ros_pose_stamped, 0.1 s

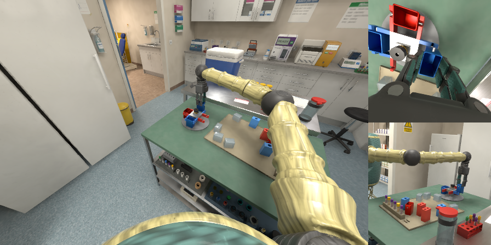R 932 -314 145, -5 -5 -100, 69 -73 0, 39. Base. Head -12 40. Camera 134 -18 635, 75 -15 -64, -20 -98 0
pose: {position: {x: 0.9320, y: -0.3140, z: 0.1446}, orientation: {x: 0.928, y: 0.370, z: -0.033, w: 0.014}}
gripper: {position: 0.0394}
base: {forward: 0.0000, left: 0.0000, turn_left: 0.000}
head: {pan: -0.201, tilt: 0.694}

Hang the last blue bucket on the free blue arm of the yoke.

pose: {position: {x: 0.9281, y: -0.3176, z: 0.1291}, orientation: {x: 0.929, y: 0.370, z: -0.008, w: 0.003}}
gripper: {position: 0.0306}
base: {forward: -0.0001, left: 0.0000, turn_left: 0.000}
head: {pan: -0.199, tilt: 0.694}
